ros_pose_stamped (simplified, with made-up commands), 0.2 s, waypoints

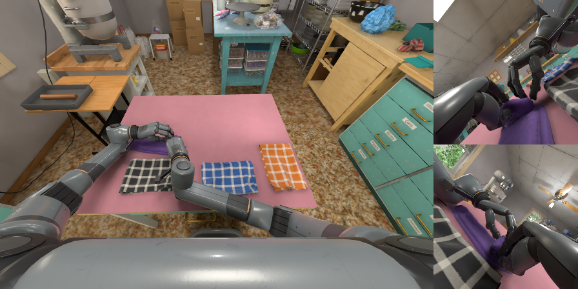R 491 189 149, 50 17 -85, 80 30 52, 6, tips 17 35 123, 24 58 125, 6 58 125, -14 59 121. L 547 224 152, 8 -73 -68, -10 67 -73, 3, tips 18 -42 121, 25 -62 125, 6 -62 125, -13 -55 121. Base. Head 0 54. Camera 123 0 695, 58 0 -81, 0 -100 0
right_pose: {position: {x: 0.4914, y: 0.1893, z: 0.1493}, orientation: {x: 0.549, y: 0.790, z: 0.219, w: 0.161}}
right_gripper: {position: 0.0061}
right_thumb: {thumb_x: 0.0172, thumb_y: 0.0354, thumb_z: 0.1232}
right_index: {index_x: 0.0245, index_y: 0.0578, index_z: 0.1248}
right_middle: {middle_x: 0.0056, middle_y: 0.0583, middle_z: 0.1245}
right_ring: {ring_x: -0.0136, ring_y: 0.0589, ring_z: 0.1213}
left_pose: {position: {x: 0.5467, y: 0.2238, z: 0.1518}, orientation: {x: -0.063, y: 0.914, z: -0.399, w: 0.018}}
left_gripper: {position: 0.0035}
left_thumb: {thumb_x: 0.0177, thumb_y: -0.0418, thumb_z: 0.1210}
left_index: {index_x: 0.0249, index_y: -0.0620, index_z: 0.1249}
left_middle: {middle_x: 0.0056, middle_y: -0.0616, middle_z: 0.1249}
left_ring: {ring_x: -0.0133, ring_y: -0.0550, ring_z: 0.1212}
base: {forward: 0.0000, left: 0.0000, turn_left: 0.000}
head: {pan: -0.001, tilt: 0.949}

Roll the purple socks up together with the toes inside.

right_pose: {position: {x: 0.4914, y: 0.1893, z: 0.1493}, orientation: {x: 0.549, y: 0.790, z: 0.218, w: 0.161}}
right_gripper: {position: 0.0066}
right_thumb: {thumb_x: 0.0173, thumb_y: 0.0353, thumb_z: 0.1232}
right_index: {index_x: 0.0242, index_y: 0.0578, index_z: 0.1251}
right_middle: {middle_x: 0.0056, middle_y: 0.0585, middle_z: 0.1246}
right_ring: {ring_x: -0.0140, ring_y: 0.0590, ring_z: 0.1213}
left_pose: {position: {x: 0.5464, y: 0.2282, z: 0.1559}, orientation: {x: -0.061, y: 0.924, z: -0.376, w: 0.016}}
left_gripper: {position: 0.0000}
left_thumb: {thumb_x: 0.0187, thumb_y: -0.0528, thumb_z: 0.1170}
left_index: {index_x: 0.0239, index_y: -0.0505, index_z: 0.1213}
left_middle: {middle_x: 0.0056, middle_y: -0.0546, middle_z: 0.1224}
left_ring: {ring_x: -0.0135, ring_y: -0.0558, ring_z: 0.1212}
head: {pan: -0.001, tilt: 0.946}
